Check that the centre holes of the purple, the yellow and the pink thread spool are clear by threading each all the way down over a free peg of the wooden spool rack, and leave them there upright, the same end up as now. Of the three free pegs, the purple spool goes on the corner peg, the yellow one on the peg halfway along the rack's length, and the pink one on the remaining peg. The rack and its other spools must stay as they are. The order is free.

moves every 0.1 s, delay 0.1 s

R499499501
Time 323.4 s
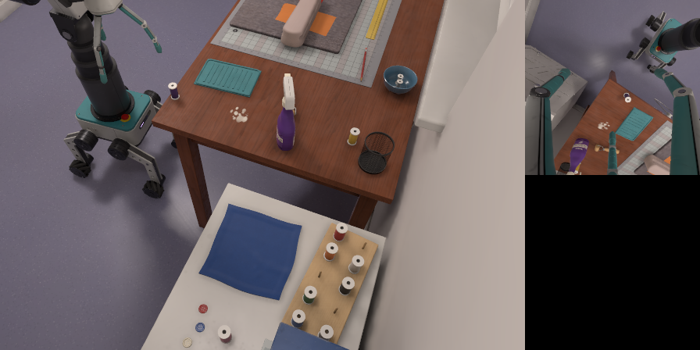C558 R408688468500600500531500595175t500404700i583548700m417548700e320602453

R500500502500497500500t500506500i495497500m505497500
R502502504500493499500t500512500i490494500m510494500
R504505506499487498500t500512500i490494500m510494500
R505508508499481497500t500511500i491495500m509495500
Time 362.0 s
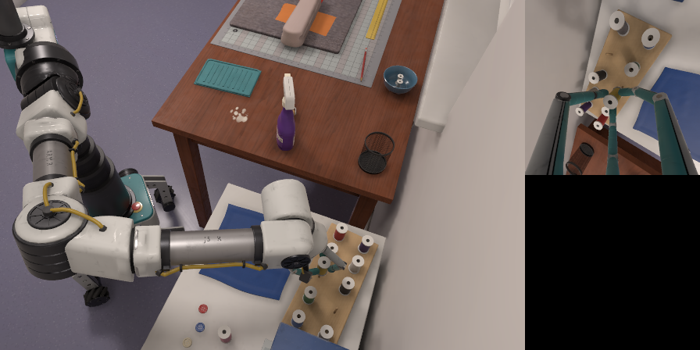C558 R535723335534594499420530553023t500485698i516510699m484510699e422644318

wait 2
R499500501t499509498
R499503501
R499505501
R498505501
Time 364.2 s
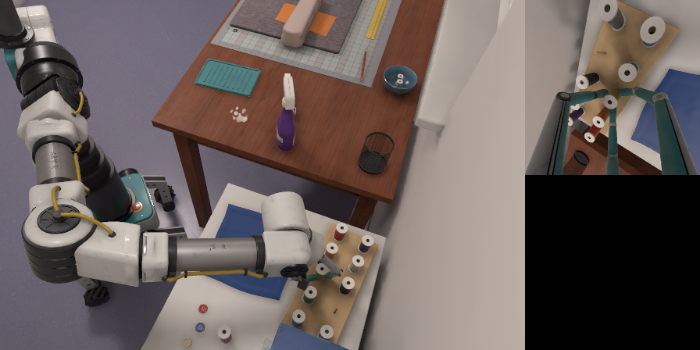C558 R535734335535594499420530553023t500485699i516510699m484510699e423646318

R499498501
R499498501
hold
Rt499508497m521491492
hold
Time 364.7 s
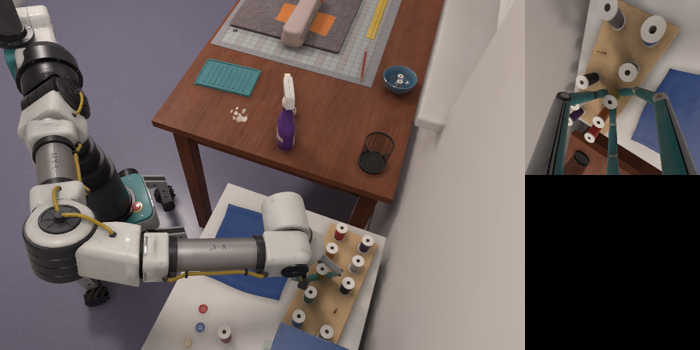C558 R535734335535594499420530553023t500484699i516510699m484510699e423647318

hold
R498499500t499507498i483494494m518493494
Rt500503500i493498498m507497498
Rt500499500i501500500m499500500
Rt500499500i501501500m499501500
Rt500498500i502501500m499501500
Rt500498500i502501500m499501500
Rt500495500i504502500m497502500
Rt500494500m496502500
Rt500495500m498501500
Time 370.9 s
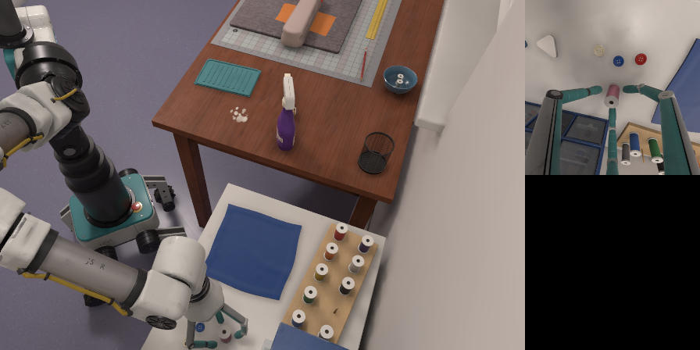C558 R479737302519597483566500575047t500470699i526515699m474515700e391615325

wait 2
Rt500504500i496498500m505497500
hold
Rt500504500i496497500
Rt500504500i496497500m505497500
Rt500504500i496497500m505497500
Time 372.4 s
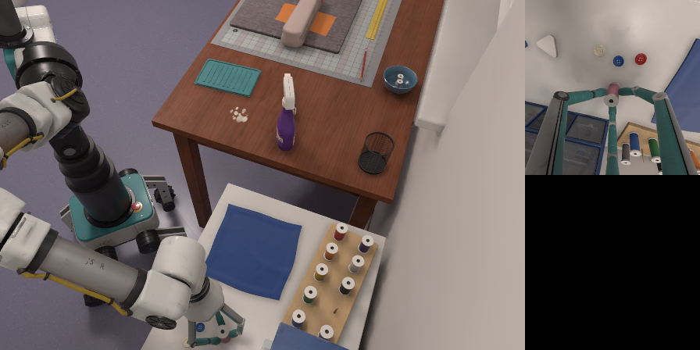C558 R479737302519597483566500575023t500481699i516509699m486508699e390615325

R499479500
R505465501500501500500
R514454504500502500500
R528453508501503501500
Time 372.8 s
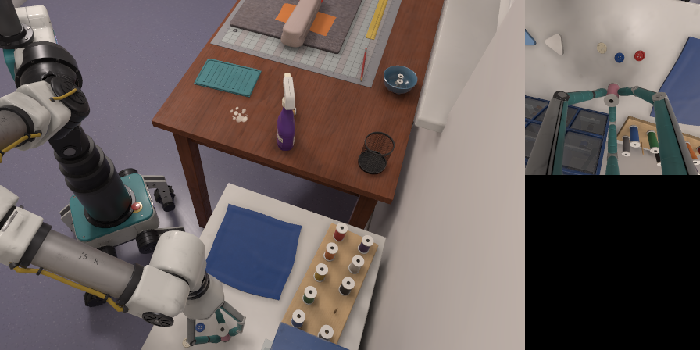C558 R480730302519597483567500574022t500481699i516509699m486508699e389613326

R542459511501504501500e531500502
R553469513501504501500e544506500
R558476514501505501500e552510501
R560481515501505500500
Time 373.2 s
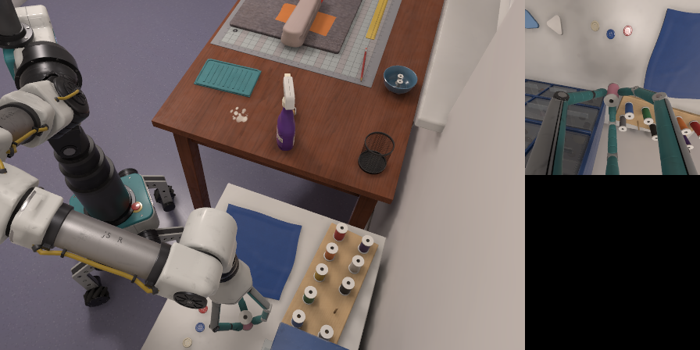C558 R495717305517597483570500571022t500481699i516509699m486508699e396611328

R561484516501505500500
R561488516501505500500
R562492515500505500500
R562496515500505500500
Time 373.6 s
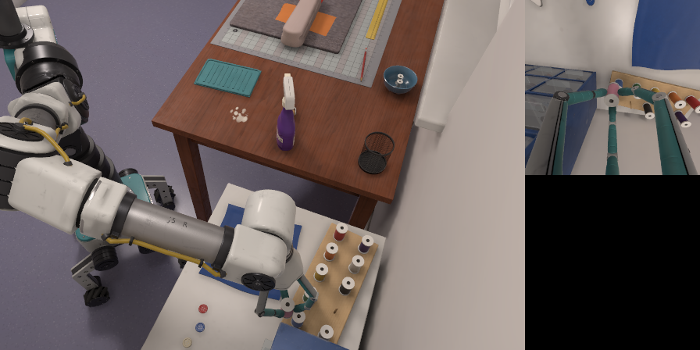C558 R516712310515597483574500567022t500481699i516509699m486508699e415614331

R562500515500504500500
R553506514501504499500
R538513510501503499500
R521514506
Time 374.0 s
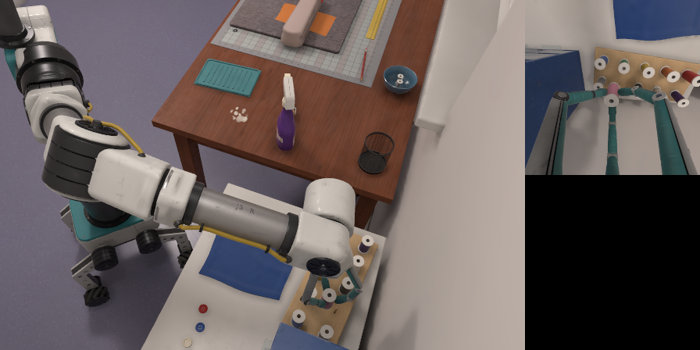C558 R536713314512598483578501563022t500481699i516509699m486508699e436621337

hold
R502502502
hold
hold
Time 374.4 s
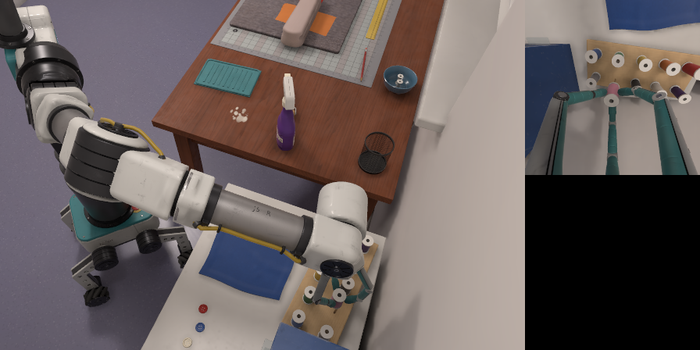C558 R540716315513598483578500562022t500481699i516509699m486508699e442624339

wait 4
R497498500
hold
hold
hold
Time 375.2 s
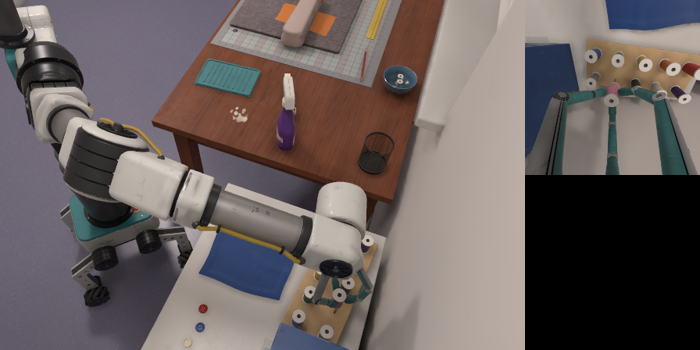C558 R540716315513598483578500562022t500481699i516509699m486508699e442624339

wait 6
R501504499
R503509498500500501500
R504515497
R503516498501500501500
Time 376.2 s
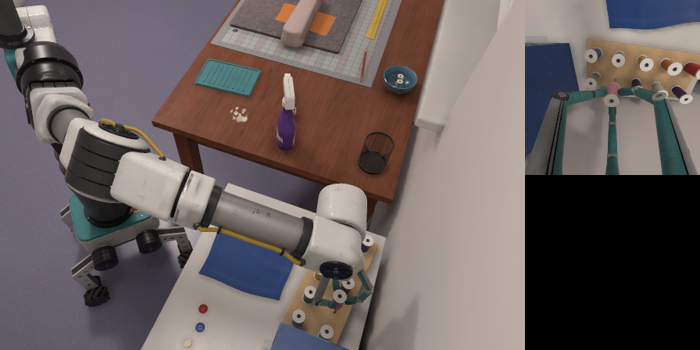C558 R541718315513598483578500562022t500481699i516509699m486508699e443625339

R500511499
hold
hold
hold
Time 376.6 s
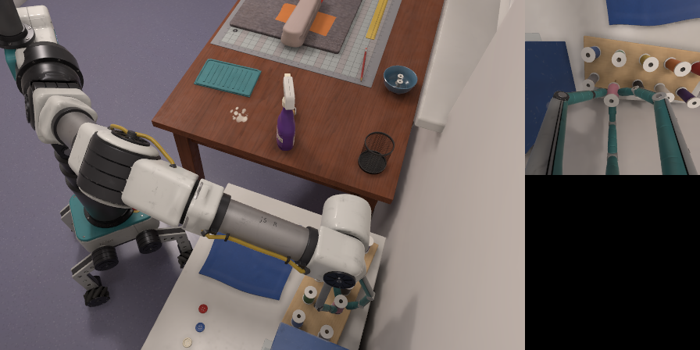C558 R542723314512598484578501562022t500481699i516509699m486508699e445628339

hold
R498501501
R498503501
R498505501
R498505501
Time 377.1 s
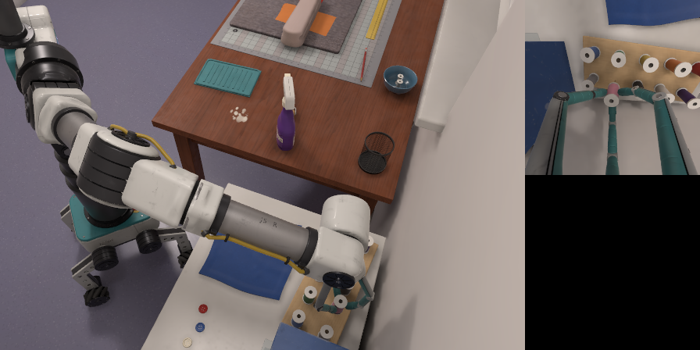C558 R542723314512598484578500562022t500481699i516509699m486508699e445628339

R498505501t500512496m516491494
R498506501
R498506501
R498506501
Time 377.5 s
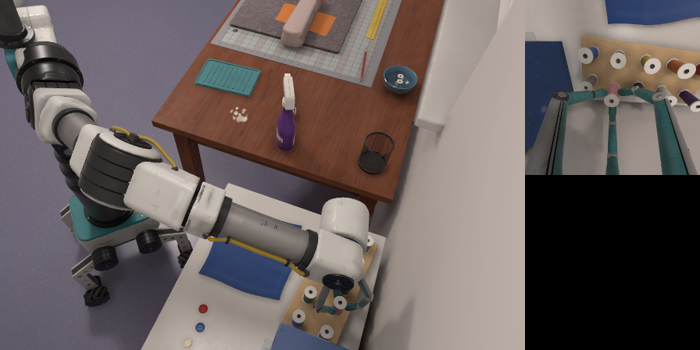C558 R542726314512598484578500562022t500482698i516509699m486508699e446629339

R498505501
R498505501
R498505501
R498505501
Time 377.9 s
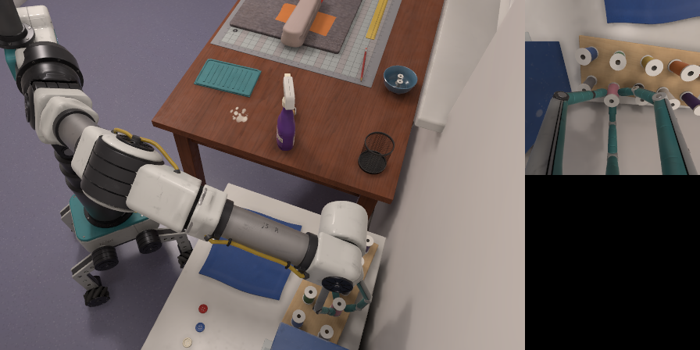C558 R542728314512598484578500562022t500482698i516509699m486508699e446630339

R498505501
R498505501
R498506501
R498506501
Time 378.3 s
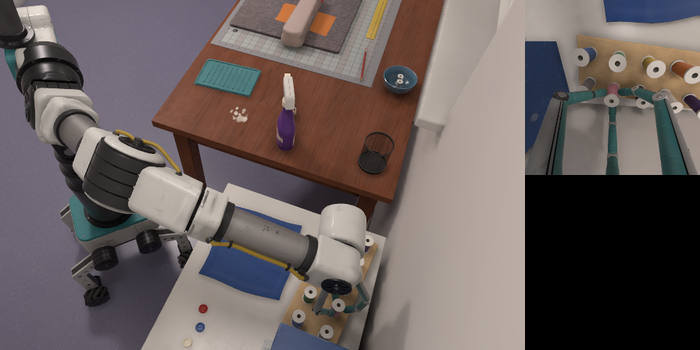C558 R542731314512598484578500562022t500482698i516509699m486508699e447631338

R498505501
R498505501
R498504501
hold
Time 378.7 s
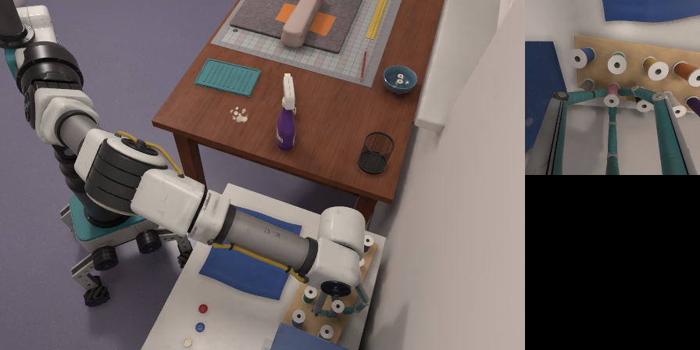C558 R542733314512598484578500562022t500482698i516509699m486508699e447632338

hold
Rt500509497i487492495m512493496
Rt500503499i496497499m504498499
Rt500499500i501500500m500501500
Rt500499500i501501500m499501500
Rt500498500i502501500m499501500
Rt500498500i502501500m498501500
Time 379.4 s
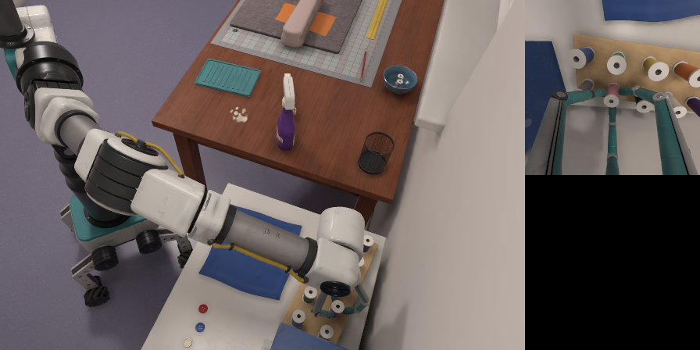C558 R542734314512598484578500562026t500480698i517510699m485509699e447633338

Rt500496500i503502500m497502500
Rt500498500i503502500m496502500
Rt500498501m495502500
hold
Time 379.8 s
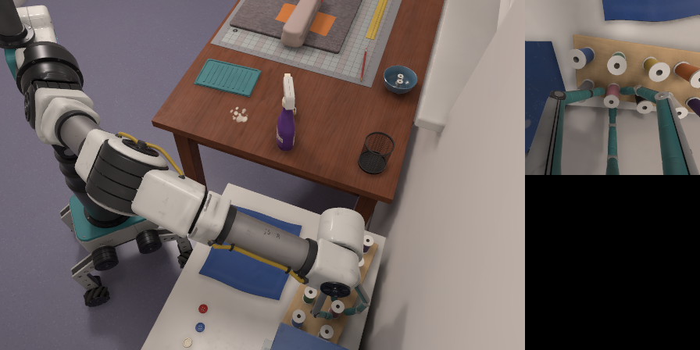C558 R542734314512598484578500562033t500476698i520512699m482511699e447633338

R498496501t500499501m498501500
R498484501i501500500
R496469502
R489453508
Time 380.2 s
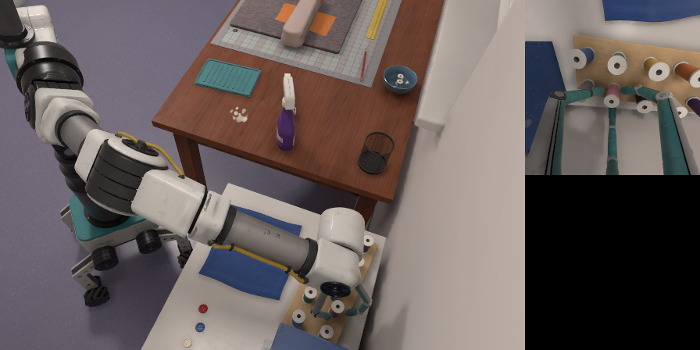C558 R542733314512598484578501562037t500475700i521512699m478512699e447632338

R478445516
R466447525
R456453532e462465496
R450460535
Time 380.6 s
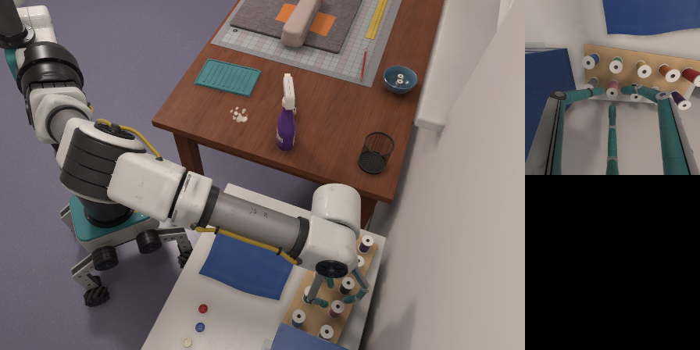C558 R537717318513598484578500562037t500475700i522512699m478512699e439622338

R449464536
R455470531
R465477525
R478486515
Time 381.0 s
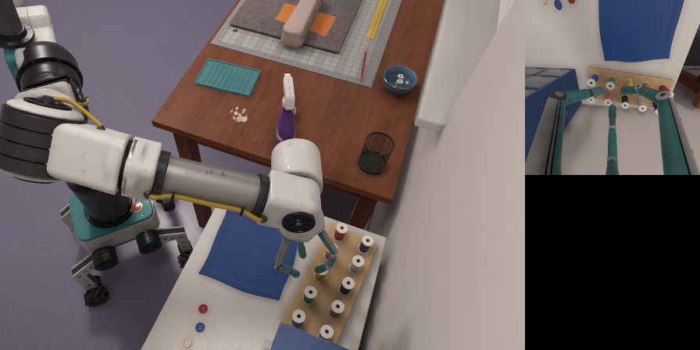C558 R521705330513598484578500562037t500475700i522512699m478512699e423609338

hold
hold
R499499501
hold
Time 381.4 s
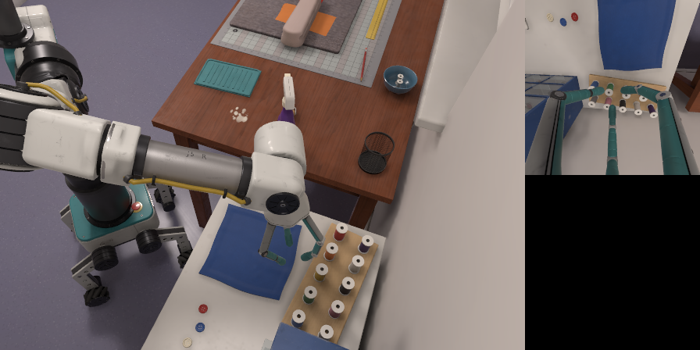C558 R515701333512598484578500562037t500475700i522512699m478512699e419606339

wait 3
R499499501
hold
R500498501
R499498501
hold
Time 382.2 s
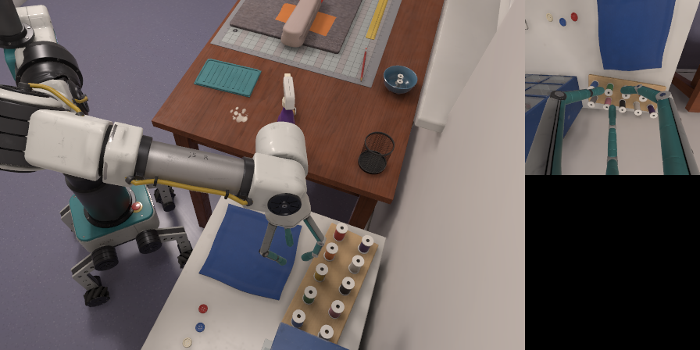C558 R516702334512598484578500562037t500475700i522512699m478512699e419606339

hold
hold
hold
hold
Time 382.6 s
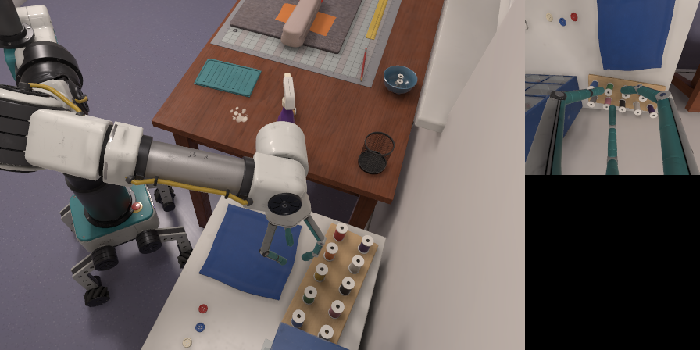C558 R516702334512598484578500562037t500475700i522512699m478512699e419606339

hold
hold
hold
hold
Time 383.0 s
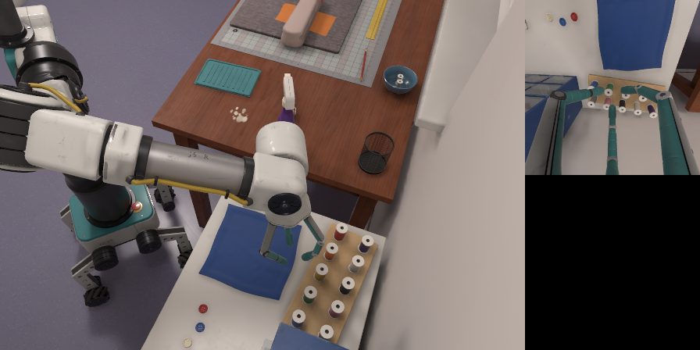C558 R516702334512598484578500562037t500475700i522512699m478512699e419606339

done
